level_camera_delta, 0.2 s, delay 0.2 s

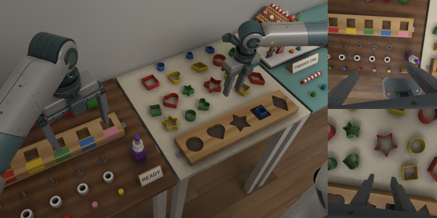R 272 793 741, -2 100 4, 86 0 50, 45. L -200 612 418, 0 100 0, 76 0 65, 128. Base. Camera 865, 1 78 63, 100 -2 0

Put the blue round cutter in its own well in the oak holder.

R410500563507496504500 L500500500500500500500
